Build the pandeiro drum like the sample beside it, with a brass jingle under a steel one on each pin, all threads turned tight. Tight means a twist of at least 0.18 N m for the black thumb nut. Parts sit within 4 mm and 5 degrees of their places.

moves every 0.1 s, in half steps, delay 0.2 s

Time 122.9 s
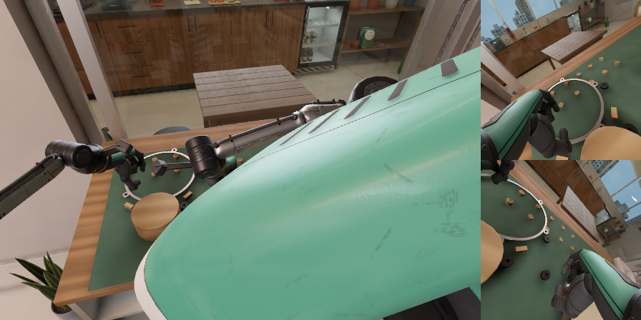C541 R484624365516599499497501600010t517529607i518565607m507544574r490541566l479539559e563559345 L428623374524597506500506400022t516478607i517427608m507456574r490460566l479461559e400577258

R469514519500462506500 L476514540506516522500
R469514519500462506500 L479514540506516524500
R469514519498462504500 L479514540506518524500
R468516518497462505500 L479514540507518523500
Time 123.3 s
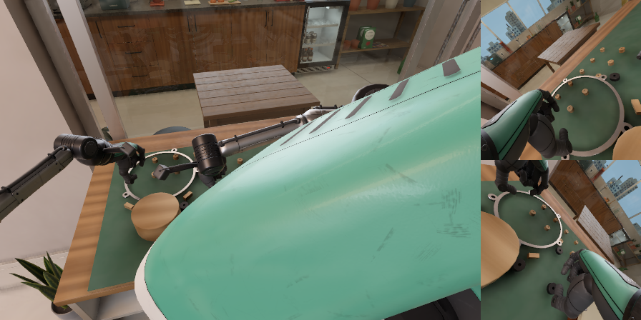C541 R477628370513599503467502594010t517529607i518565607m507544574r490540566l479539559e566564348 L422627385507599508485509402022t517478606i517427608m507456574r490460566l479461559e404578269

R469516519498462507500e491534511 L478514538507516523500
R471516518500462506500e492532509 L479516537507516523500
R472514520500462506500e487532509 L479514537507516523500
R469514519498462504500 L479514537507518523500
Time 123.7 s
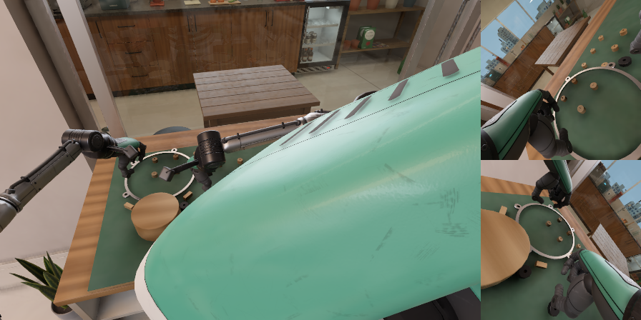C541 R471631375509599505443501582010t517529607i518565607m507544574r490540566l479539559e568568349 L416630394492599512472509405022t517478606i517427608m507456574r490460566l479461559e408580277

R469516519497462505500 L482514537507518523500
R469514519497462505500 L488514535506518522500
R471514518498464504500 L495514531506518522500
R475514514498468504500 L500510524506518519500
